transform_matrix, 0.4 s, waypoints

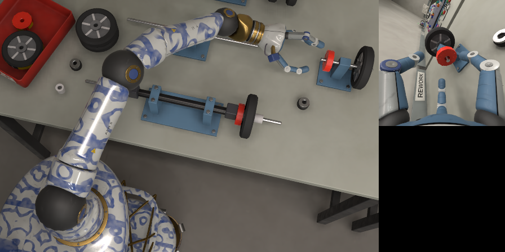R 602 -527 114, -3 -97 -25, 2 25 -97, 78, tips 0 -47 146, 41 23 147, -41 23 147. Base. Camera -40 -314 1293, 30 6 -95, 19 -98 0
matrix: -0.999 0.016 -0.033 0.602 0.036 0.247 -0.968 -0.527 -0.007 -0.969 -0.247 0.114; gripper: 0.078; thumb: 0.000 -0.047 0.146; index: 0.041 0.023 0.147; middle: -0.041 0.023 0.147
base: 0.000 0.000 0.000

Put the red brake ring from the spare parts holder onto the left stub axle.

matrix: -0.999 0.016 -0.033 0.601 0.036 0.247 -0.968 -0.546 -0.007 -0.969 -0.247 0.096; gripper: 0.079; thumb: 0.000 -0.048 0.146; index: 0.041 0.024 0.147; middle: -0.041 0.024 0.147
